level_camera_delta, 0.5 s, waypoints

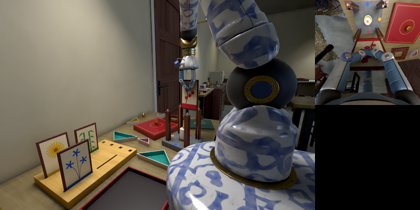R 154 80 689, 4 100 3, -25 -1 97, 0, tips 0 -6 146, 6 3 146, -10 7 146. Base. Camera 364, -1 23 97, 100 3 0

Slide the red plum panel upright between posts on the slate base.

R500585500500500500510t500518489i481489485m521486485
